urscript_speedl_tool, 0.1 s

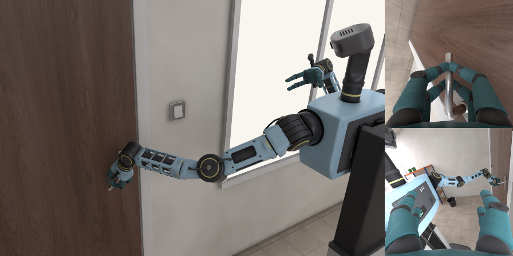R 467 473 1421, -59 7 -80, -75 32 58, 112, tips 19 -66 131, 19 66 131, -19 66 131, -19 -66 131. L -280 837 1223, -36 83 43, -74 -54 41, 0, tips 20 6 129, 19 -6 130, -19 -6 130, -19 7 130. Camera 1820, 1 44 90, 100 -3 0

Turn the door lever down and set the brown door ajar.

speedl(in_tool([0.000, 0.000, 0.000, 0.00, 0.00, 0.00]), a=5) # right
rq_move(0) # right
set_thumb([0.000, 0.000, 0.000]) # right
set_index([0.000, 0.000, 0.000]) # right
set_middle([0.000, 0.000, 0.000]) # right
set_ring([0.000, 0.000, 0.000]) # right
speedl(in_tool([0.099, -0.124, -0.112, 0.02, 0.00, 0.42]), a=5) # left
rq_move(255) # left
set_thumb([-0.009, 0.006, 0.010]) # left
set_index([0.000, 0.000, 0.000]) # left
set_middle([0.000, 0.000, 0.000]) # left
set_ring([0.000, 0.000, 0.000]) # left
